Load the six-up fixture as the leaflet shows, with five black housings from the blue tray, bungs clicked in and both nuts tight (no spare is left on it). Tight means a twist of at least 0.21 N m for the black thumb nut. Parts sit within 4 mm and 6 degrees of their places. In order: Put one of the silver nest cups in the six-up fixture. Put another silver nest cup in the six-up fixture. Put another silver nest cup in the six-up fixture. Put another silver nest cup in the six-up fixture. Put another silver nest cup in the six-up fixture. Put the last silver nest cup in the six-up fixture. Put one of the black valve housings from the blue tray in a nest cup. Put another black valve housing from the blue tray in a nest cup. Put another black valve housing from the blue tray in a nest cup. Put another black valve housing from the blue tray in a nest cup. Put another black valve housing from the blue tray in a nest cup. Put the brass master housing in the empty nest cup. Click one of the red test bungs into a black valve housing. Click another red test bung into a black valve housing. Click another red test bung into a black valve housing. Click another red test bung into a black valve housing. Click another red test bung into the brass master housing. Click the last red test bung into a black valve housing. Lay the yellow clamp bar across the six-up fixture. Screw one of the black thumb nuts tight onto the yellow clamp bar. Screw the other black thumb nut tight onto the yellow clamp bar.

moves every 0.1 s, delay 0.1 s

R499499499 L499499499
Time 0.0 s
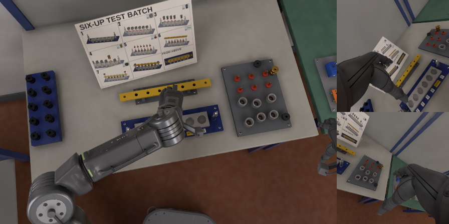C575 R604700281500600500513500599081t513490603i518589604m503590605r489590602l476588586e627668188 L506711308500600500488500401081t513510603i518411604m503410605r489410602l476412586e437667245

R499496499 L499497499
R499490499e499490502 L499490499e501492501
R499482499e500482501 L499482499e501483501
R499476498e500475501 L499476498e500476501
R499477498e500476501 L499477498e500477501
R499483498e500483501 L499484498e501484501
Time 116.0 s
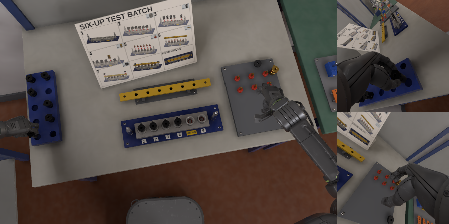C575 R580746324500600500495500600052t513507605i520571605m506572605r492533556l482532550e618699234 L375768303500600500410500457020t512477604i520444605m505445605r492466549l482466544e370710225

L558472513500497500500
L566482516500496500500
L570488517500496499500
L572492517500496499500r500499499l500499499e507495520
L573494517500496499500e509495524
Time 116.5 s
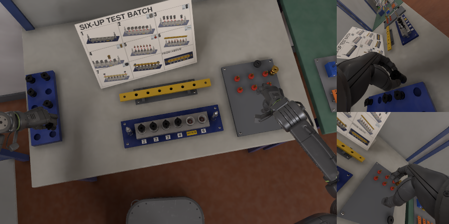C575 R581746324500600500495500600052t513507605i520571605m506572605r492533556l482532550e618699234 L399761309499600500412499452020t513477604i520444605m505445605r492465548l482465543e371708227

L573495517501496499500e514494528
L573496517501496499500e515494530
L573496517501496499500e518495534
L573497516500495499500e521493535
L573497514500495500500e525492538
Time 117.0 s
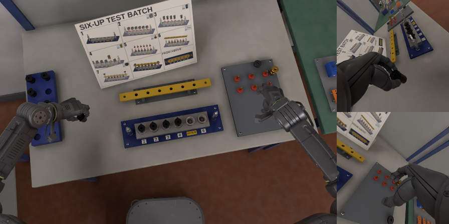C575 R581746324500600500495500600052t513507605i520571605m506572605r492533556l482532550e618699234 L427759316500600500415500447020t513477604i520444605m505445605r492464547l481465542e377705239

L574498512500495500500e527491537
L575498509501495500500e530491537
L575499508501495499500e534491538
L575499505501496499500e537489537
L575500504501496499500
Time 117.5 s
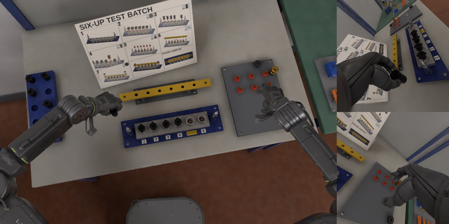C575 R581747324500600500495500600052t513507605i520571605m506572605r492533556l482532550e618699234 L453759320499600499418499442020t513477604i520444605m505445605r492464547l481465542e386702251

L574501501501496499500
L574502499501495500500
L574502497501495500500
L575503496501495500500e555494530
L575503495500496499500e558494527
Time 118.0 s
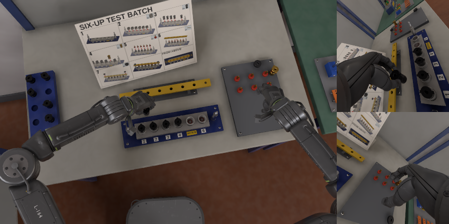C575 R581747324500600500495500600052t513507605i520571605m506572605r492533556l482532550e618699234 L483759321499600500422499437020t513477604i520444605m505445605r492464547l481465542e402698264

L574503495500496499500
L574503495501496499500
L574504495501496499500
L573506495501496499500e567506513
L571509495501496500500
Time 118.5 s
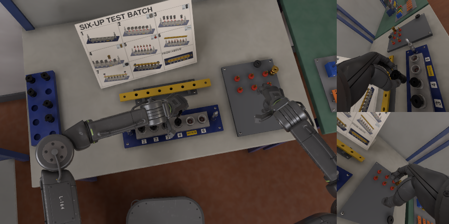C575 R581747324500600500495500600052t513507605i520571605m506572605r492533556l482532550e618699234 L515761319500600499426499433020t513477604i520444605m505445605r492464547l481465542e431698274

L562514495
L550518496501497500500
L532521497e532529501
L516521498e516532500
L505516499
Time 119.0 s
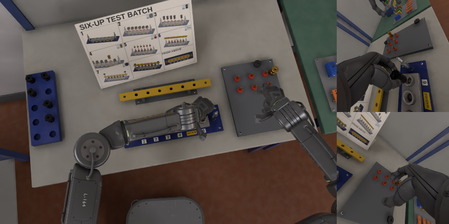C575 R581747324500600500495500600052t513507605i520571605m506572605r492533556l482532550e618699234 L533768318499600500428499431020t513477604i520444605m505445605r492464547l481465542e448705276

hold
L499504499
hold
hold
hold
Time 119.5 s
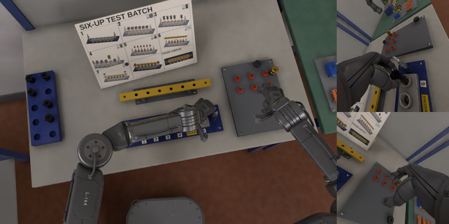C575 R581747324500600500495500600052t513507605i520571605m506572605r492533556l482532550e618700234 L534771318500600500428500430020t513477604i520444605m505445605r492464547l481465542e448708276

hold
L499499499
L498500499500501499500
L496503500500503498500
L495504500500504497500
hold
L498503499
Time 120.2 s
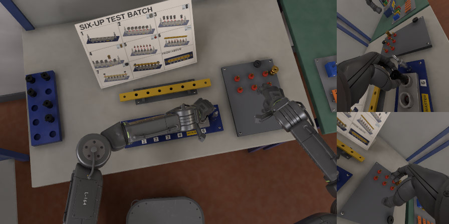C575 R581747324500600500495500600052t513507605i520571605m506572605r492533556l482532550e618700234 L533772318501600500426501432020t513477604i520444605m505445605r492464547l481465542e447709276

L499504499
L499505499
L499506499
L499507499
L499508499
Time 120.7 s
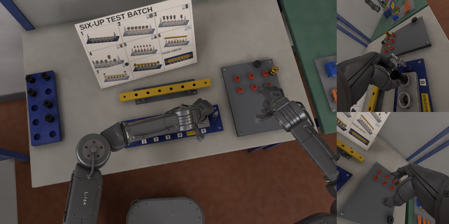C575 R581747324500600500495500600052t513507605i520571605m506572605r492533556l482532550e618700234 L533774319502600500426502433020t513477604i520444605m505445605r492464547l481465542e447711276

L499508498
L499508498
L499508498e502512499
L499509499e501515498
L499508499e501514498
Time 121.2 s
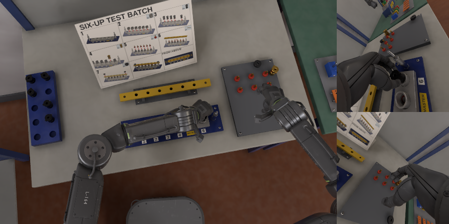C575 R581747324500600500495500600052t513507605i520571605m506572605r492533556l482532550e618699234 L533777318502600500426501433020t513477604i520444605m505445605r492464547l481465542e447715275

Le502509499
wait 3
L499500499t501490498i499506499m500504499
Lt500497500i500502500m500501500
L499499499t500501500i500499500m500499500
L499498499t500501500i500499500m500499500
L499491499t500502500i500498500m500498500
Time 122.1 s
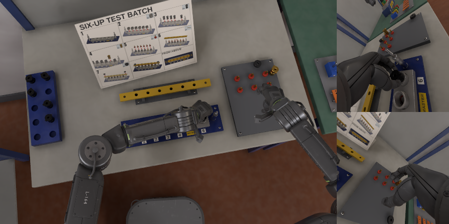C575 R581747324500600500495500600052t513507605i520571605m506572605r492533556l482532550e618699234 L533779319502600500426502433022t513478604i520444605m505445605r492464547l481465542e447716275

L499482499t500502500i500497500m500497500
L499467498t500506500i500494500m500493500r500500501l500501501
L497455498t500511500i500489500m500488500r500502503l501502502
L494443498500497500500t500512500i500488500m500487500r500501505l500501503
L487437498500494500500r500501503l501501505e487464501
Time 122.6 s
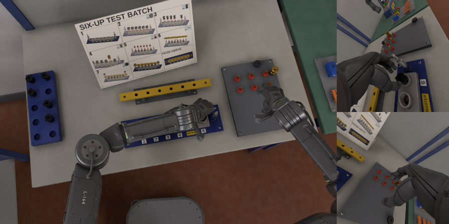C575 R581747324500600500495500600052t513507605i520571605m506572605r492533556l482532550e618699234 L533771319502600500426502433035t512484604i520437605m505437605r492465548l482466543e446712276

L471441498500491500500r500500502e473464499
L453452497500489500500r500500502l500500503e457469496
L437468497499487500500e447477493
L428481497499486500500l500500501e441484489
L424490497499485501500r500500502l500500501
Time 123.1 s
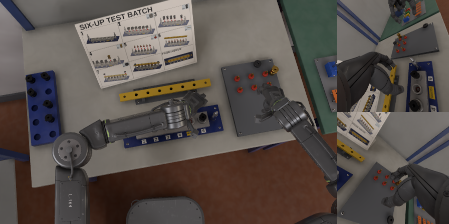C575 R581747324500600500495500600052t513507605i520571605m506572605r492533556l482532550e618699234 L521750318503600501434502425052t512493604i520428605m505428605r492466553l482466548e433700275

L422495496499485501500
L421498496499485501500
L421499496499484501500r500500501l501501501e443498474
L421499496499484501500e444499470
L421499496499484501500e449498468
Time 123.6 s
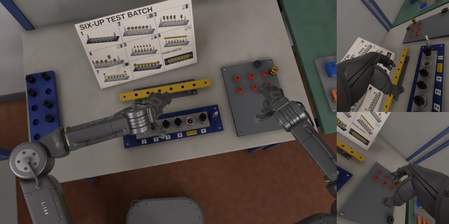C575 R581747324500600500495500600052t513507605i520571605m506572605r492533556l482532550e618699234 L488748318502600501452502412052t512493604i520428605m505428605r492466555l482467550e405697265

L421499496499484501500e451500465
L421500496499483501500e454501463
L421500496499483501500e457503461
L420499497499483501500e460503459
L421499496499484501500e463505458
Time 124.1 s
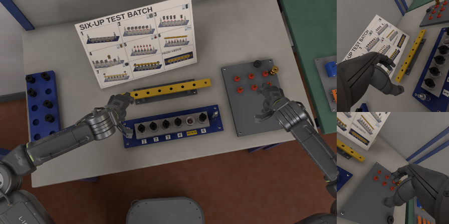C575 R581747324500600500495500600052t513507605i520571605m506572605r492533556l482532550e618699234 L458747317502600501473501404052t512493604i520428605m505428605r492466555l482467550e386697251

L421499496499485501500e467505458
L421499496500485501500e472506460
L422499496500485501500e475506460
L425499496500486501500e479507463
L430499496500488501500e484506468
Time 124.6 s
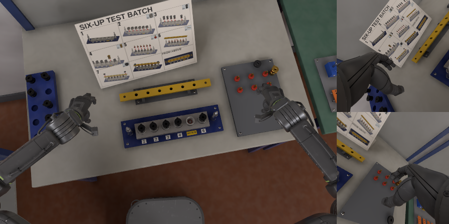C575 R581747324500600500495500600052t513507605i520571605m506572605r492533556l482532550e618699234 L428747316501600500493500400052t512493604i520428605m505428605r492466555l482467550e374700234

L440499497500490501500e487504472
L451499497500492500500
L468499498
hold
L493499499500499501500
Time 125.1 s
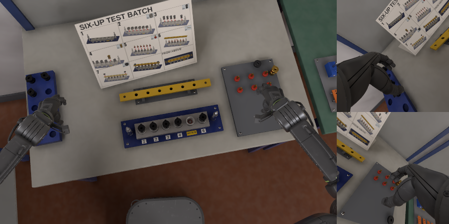C575 R581746324500600500495500600052t513507605i520571605m506572605r492533556l482532550e618699234 L408747315501600500504500400052t512493604i520428605m505428605r492466555l482467550e370701226

hold
hold
hold
B500499501
B501493506
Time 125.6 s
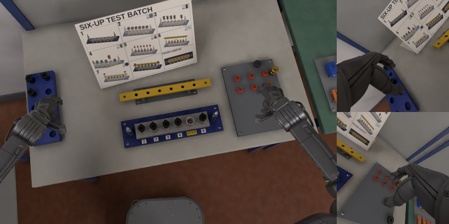C575 R581746324500600500495500600052t513507605i520571605m506572605r492533556l482532550e618699234 L406747315500600500505500400052t512493604i520428605m505428605r492466555l482467550e370701225

B503481515
B505467525
B507455534
B509447541
B510444544
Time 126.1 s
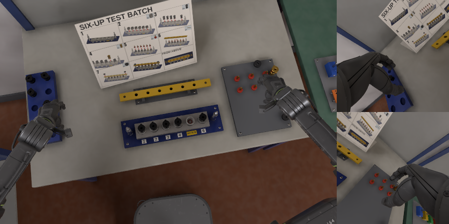C575 R585746336500600500485500599052t513507605i520571605m506572605r492533556l482532550e631699250 L412746310500600500515500401052t512493604i520428605m505428605r492466555l482467550e385701217

B510445543
B509449540
B508456535
B506467526
B503480515
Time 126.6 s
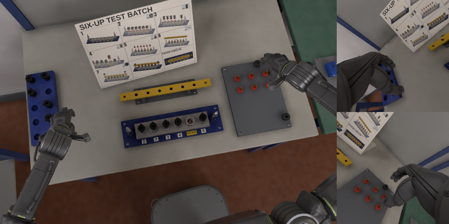C575 R588747353500600500472500596052t513507605i520571605m506572605r492533556l482532550e643699272 L420746304500600500528500404052t512493604i520428605m505428605r492466555l482467550e404701209

hold
hold
hold
hold
hold
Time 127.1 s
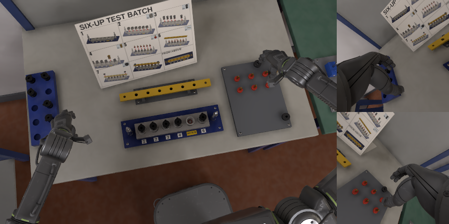C575 R587746354500600501470500596052t513507605i520571605m506572605r492533556l482532550e646699277 L420747303501600500530500405052t512493604i520428605m505428605r492466555l482467550e408701207

hold
hold
hold
hold
hold
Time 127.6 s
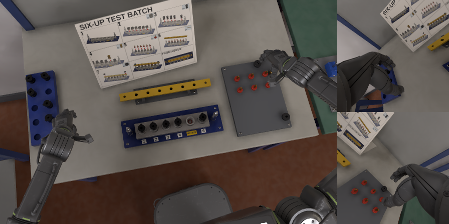C575 R588746355500600500471500596052t513507605i520571605m506572605r492533556l482532550e646699277 L421746303500600500530500405052t512493604i520428605m505428605r492466555l482467550e408701207

hold
R507503504500496500500
R514507508500491500500
R522512514500484500500
R527516518500478500500
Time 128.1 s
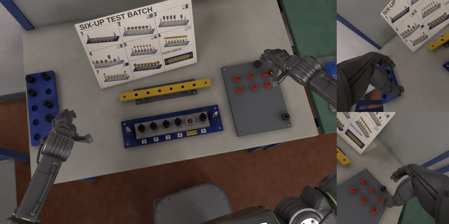C575 R590748356500600500465500594052t513507605i520571605m506572605r492533556l482532550e646700277 L421747303500600500530500405052t512493604i520428605m505428605r492466555l482467550e408701207

R530518520500475500500
R530519520501474500500
R529520519501473500500
R527522517502473500500
R524525515501473500500
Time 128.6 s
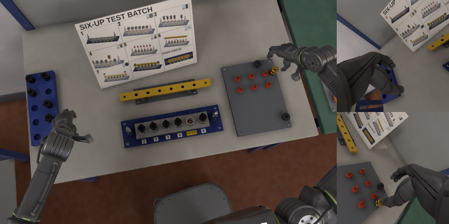C575 R601755364500600499436501577052t513507605i520571605m506572605r492533556l482532550e645703278 L421746303500600500530500405052t512493604i520428605m505428605r492466555l482467550e408701207

R520529513501473500500
R515535510501473500500
R509539506501474500500
R505539502501478500500
R502535500501485500500
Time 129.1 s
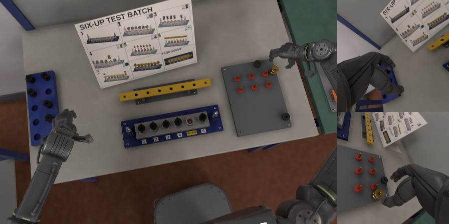C575 R608768369500600499413500550052t513507605i520571605m506572605r492533556l482532550e638709287 L421746303500600500530500405052t512493604i520428605m505428605r492466555l482467550e408701207

R500524499501491500500
hold
hold
hold
hold
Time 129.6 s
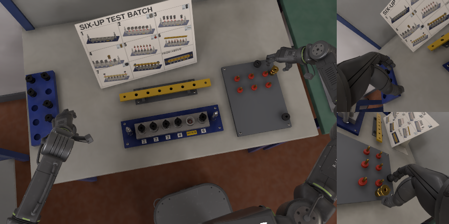C575 R608776369500600500408500540052t513507605i520571605m506572605r492533556l482532550e633714290 L421746303500600500530500405052t512493604i520428605m505428605r492466555l482467550e408701207

hold
R502504497t500505500i500495500m500494500e499499500
R503509495t500511500i500489500m500489500e499500502
R504512495t500511500i500488500m500488500e499503500
R502513496t500511500i500488500m500488500
R501510498t500511500i500495500m500495500
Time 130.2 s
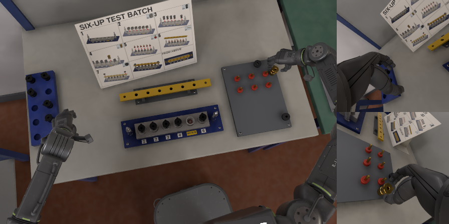C575 R609779368500600500408500540032t513516605i520561605m506561605r492533556l482532550e633714290 L421746303500600500530500405052t512493604i520428605m505428605r492466555l482467550e408701207

R500507499t500503500i500497500m500494500
Rt500504500i500501500
Rt500505499i500495499m499496499
Rt502517494i499490497m499492496r500500498l500501498
Rt502521493i499488497m499490496l500500498
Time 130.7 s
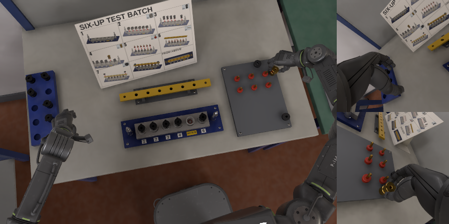C575 R609781368500600500408500540022t512522605i520557605m505556606r492533556l482532550e632716291 L421746303500600500530500405052t512493604i520428605m505428605r492466555l482467550e408701207

Rt502519493i499490497m500491496r500500497
R500498499t502521493i499488497m500490496l500500498
R500492499r500500498
R500483499r500500498l501501498
R500469498
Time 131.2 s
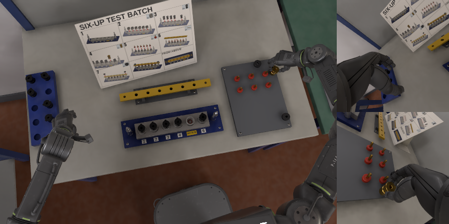C575 R609781368500600500408500540019t512523604i521555605m506555605r492533552l482533547e633715291 L421747303500600500530500405052t512493604i520428605m505428605r492466555l482467550e408701207

R497458496r500500498l500501498
R484452489
R469453480t503522492m499490496r500500498l500500498
R453462471t503523492i497488496r500501498l500500498e518479484 Le500500501
R443473464t503522492e515484485
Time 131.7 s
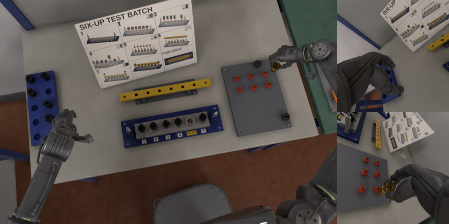C575 R604765365500600500408500540019t512523604i521555605m505555605r492533550l482534544e638709287 L421746303500600500530500405052t512493604i520428605m505428605r492466555l482467550e408701207

R436482461i498488496l500501499e510488489
R433489459r499501499e505491494
R432492458e500493500
R432495457e496493504
R432497457e491493509
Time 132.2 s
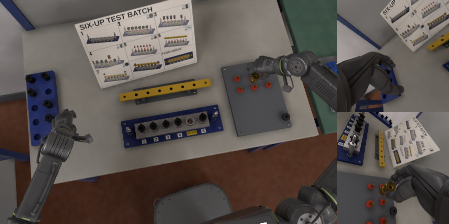C575 R576759349501600501409501540019t513523604i520556605m505554605r491535548l482535543e642703283 L421746303500600500530500405052t512493604i520428605m505428605r492466555l482467550e408701207

R432498457t503521493m500491497r500501499e485490514
R433499458
R433501458t502520493
R433503458i498489496
R433504458t502519494i498489497m500492497
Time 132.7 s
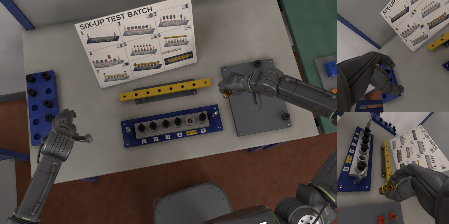C575 R550760334501600500408501540019t513523604i520555605m505554605r491536547l482535543e634700289 L421747303500600500530500405052t512493604i520428605m505428605r492466555l482467550e408702207

R434506458t502518494
R436509459e453497529
R442514463i499489497e455499526
R452519469
R469523479
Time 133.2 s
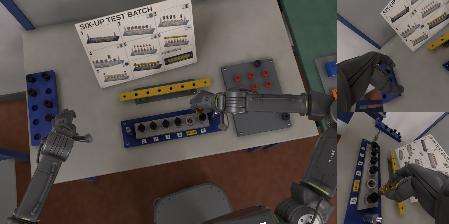C575 R527763320501600500408501540019t513523604i520556606m506554605r491536547l482535543e621698298 L421747303500600500530500405052t512493604i520428605m505428605r492466555l482467550e408701207

R484523488
R495517495t502517495i498490497m499493497
hold
R501503499
hold
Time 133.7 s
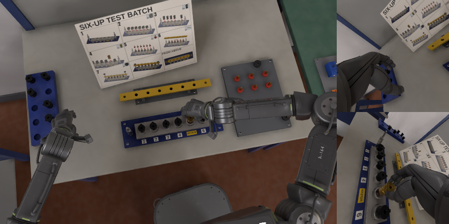C575 R521770316500600500408500540019t513523604i520556606m505554605r491536547l482535543e614702302 L421747303500600500530500405052t512493604i520428605m505428605r492466555l482467550e408702207

hold
Rt501519494i499489497m500492497
hold
hold
R502499499
hold
